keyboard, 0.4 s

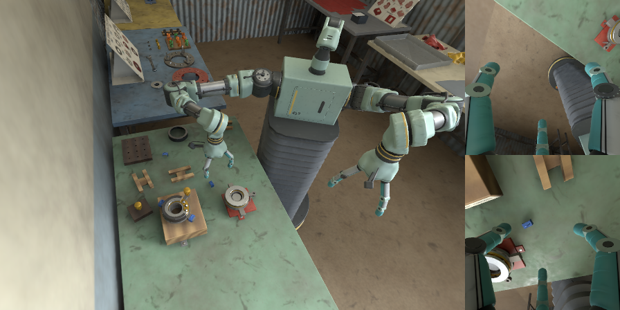R -14 835 666, 0 100 -1, 46 0 89, 111, tips 0 -64 147, 55 32 147, -55 32 147. L 419 597 414, 0 100 0, -99 0 15, 142, tips 0 82 147, 71 -41 147, -71 -41 147. Base. Camera 928, 6 75 65, 100 -7 0

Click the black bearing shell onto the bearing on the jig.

R> a58 f8 w75
